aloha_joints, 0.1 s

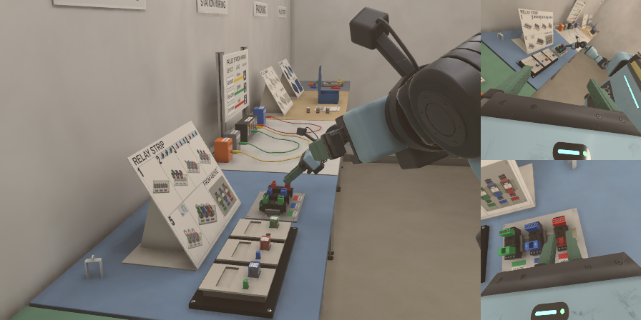R joints -13 58 31 84 -112 45 -9, 396 -716 70, 69 -18 -70, -25 -97 1, 20. L joints 65 49 -19 110 -60 76 -11, 416 180 425, 9 -94 -34, -94 -19 29, 110. Torso joints 505. Base. Camera 565 683 542, -1 -96 -28, -100 2 -3
[1.134, 0.855, -0.331, 1.923, -1.055, 1.333, -0.194, 1.00, -0.226, 1.019, 0.533, 1.460, -1.963, 0.779, -0.165, 0.18, 0.505, 0.000, 0.000, 0.000]

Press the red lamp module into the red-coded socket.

[1.134, 0.855, -0.332, 1.923, -1.056, 1.333, -0.193, 1.00, -0.230, 1.023, 0.540, 1.466, -1.964, 0.786, -0.158, 0.18, 0.505, 0.000, 0.000, 0.000]
